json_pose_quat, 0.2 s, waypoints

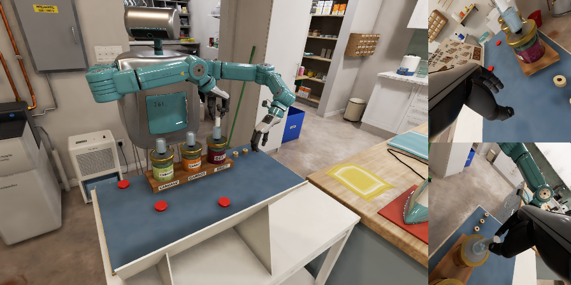R 402 108 1147, 0 0 -100, 4 100 0, 7, tips 15 31 124, 15 62 125, 7 44 71. L 503 261 1025, 0 -1 -100, -27 96 -1, 46, tips 15 -16 125, 21 -77 125, 4 -77 125. Base. Camera 1086 -331 1480, -74 46 -49, 51 86 4
{"right": {"position": [0.402, 0.108, 1.147], "rotation": [0.002, -0.018, -1.000, 0.001], "gripper": 0.007, "thumb": [0.015, 0.031, 0.124], "index": [0.015, 0.062, 0.125], "middle": [0.007, 0.044, 0.071]}, "left": {"position": [0.503, 0.261, 1.025], "rotation": [0.002, 0.134, -0.991, 0.004], "gripper": 0.046, "thumb": [0.015, -0.016, 0.125], "index": [0.021, -0.077, 0.125], "middle": [0.004, -0.077, 0.125]}, "base": [0.000, 0.000, 0.000]}

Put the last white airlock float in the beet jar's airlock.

{"right": {"position": [0.400, 0.108, 1.134], "gripper": 0.004, "thumb": [0.015, 0.032, 0.124], "index": [0.015, 0.060, 0.125]}}
